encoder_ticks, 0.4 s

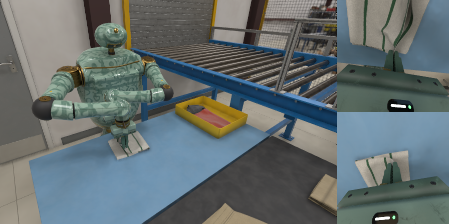R joints 96 35 -98 114 -128 98 55, 438 -120 60, 0 0 -100, -9 -100 0, 3. L joints 85 -7 -92 105 -144 116 68, 298 -102 60, 1 1 -100, -10 -100 -1, 3. Torso joints 263. Base. Camera 1167 -438 655, -69 56 -46, 62 79 3
3137,2443,933,3343,587,3166,2676,3,3015,1964,996,3248,409,3365,2827,3,263,0,0,2048

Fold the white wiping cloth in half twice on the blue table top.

3108,2488,911,3355,558,3134,2671,2,2977,1911,969,3166,390,3329,2830,5,263,0,0,2048
